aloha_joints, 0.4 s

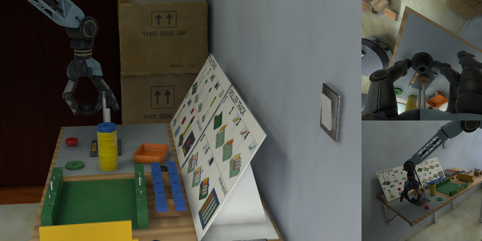R joints -80 80 -14 51 17 51 21, 301 842 105, 0 -1 -100, 70 71 0, 51, tips 0 -37 176, 30 95 177, 0 37 178, -30 97 176. Torso joints 759. Camera 1217 -962 723, -29 90 -32, 95 30 -1
[-1.393, 1.395, -0.236, 0.895, 0.300, 0.886, 0.367, 0.34, 0.000, -0.037, 0.176, 0.030, 0.095, 0.177, 0.000, 0.037, 0.178, -0.030, 0.097, 0.176, 0.759]

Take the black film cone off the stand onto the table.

[-1.451, 1.500, -0.262, 0.821, 0.348, 0.851, 0.611, 0.24, 0.000, -0.030, 0.174, 0.030, 0.095, 0.177, 0.000, 0.026, 0.176, -0.030, 0.097, 0.176, 0.759]
